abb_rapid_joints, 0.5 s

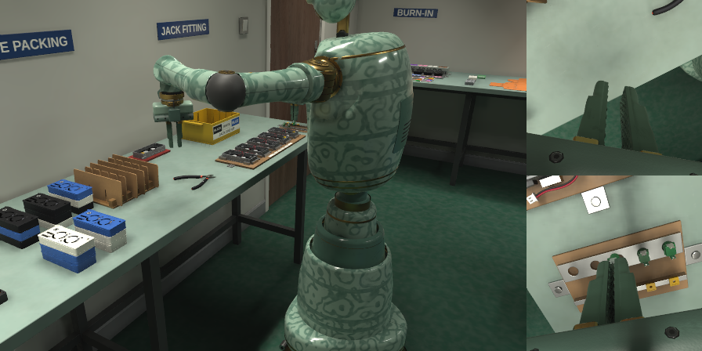R joints 93 77 -105 97 -118 83 -88, 434 -472 60, 1 1 -100, 100 -10 1, 3. L joints 110 75 -99 107 -123 110 -50, 442 410 193, 1 0 -100, -72 -70 -1, 13. Torso joints 302. Base. Camera -357 1397 607, 42 -82 -38, -89 -46 0
T_ROB_R: MoveAbsJ [93.4,77.4,-104.5,97.1,-117.5,83.3,-88.0], vmax, fine, tool0;
T_ROB_R: g_MoveTo 3.4;
T_ROB_L: MoveAbsJ [109.7,75.4,-99.1,107.3,-122.7,109.9,-49.6], vmax, fine, tool0;
T_ROB_L: g_MoveTo 13.5;
Set_torso [301.9];
Set_base [0.0,0.0,0.0];

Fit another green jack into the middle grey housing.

T_ROB_R: MoveAbsJ [90.7,75.6,-98.6,116.9,-123.5,85.1,-33.0], vmax, fine, tool0;
T_ROB_R: g_MoveTo 0.0;
Set_base [0.1,0.1,0.0];
